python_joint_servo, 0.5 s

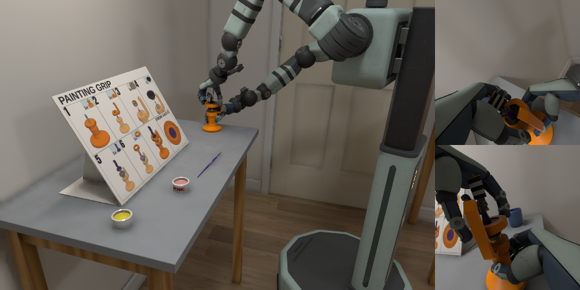R joints 69 -3 53 51 -24 -6 -15, 533 207 840, -25 88 -41, 95 30 6, 23, tips 15 22 104, 18 58 105, 4 57 106, -8 56 102. L joints 131 1 -9 112 -15 18 2, 533 211 911, 1 -17 -99, -100 -7 0, 60, tips 13 -3 105, 20 -75 105, 5 -75 106, -8 -34 55. Torso joints 743. Base. Camera -244 1151 1258, 57 -72 -40, -78 -62 0
right.servo_j([1.212, -0.053, 0.933, 0.890, -0.411, -0.098, -0.268])
right.gripper.move(0.023)
right.move_thumb(0.015, 0.022, 0.104)
right.move_index(0.018, 0.058, 0.105)
right.move_middle(0.004, 0.057, 0.106)
right.move_ring(-0.008, 0.056, 0.102)
left.servo_j([2.293, 0.020, -0.155, 1.958, -0.261, 0.307, 0.043])
left.gripper.move(0.060)
left.move_thumb(0.013, -0.003, 0.105)
left.move_index(0.020, -0.075, 0.105)
left.move_middle(0.005, -0.075, 0.106)
left.move_ring(-0.008, -0.034, 0.055)
torso.move(0.743)
base.move(0.000, 0.000, 0.000)

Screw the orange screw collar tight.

right.servo_j([1.199, -0.059, 0.930, 0.873, -0.398, -0.109, -0.262])
right.gripper.move(0.009)
right.move_thumb(0.015, 0.045, 0.096)
right.move_index(0.017, 0.044, 0.101)
right.move_middle(0.004, 0.049, 0.103)
right.move_ring(-0.010, 0.054, 0.102)
left.servo_j([2.288, 0.030, -0.162, 1.943, -0.285, 0.284, 0.012])
left.gripper.move(0.050)
left.move_thumb(0.013, -0.007, 0.105)
left.move_index(0.020, -0.069, 0.105)
left.move_middle(0.005, -0.068, 0.106)
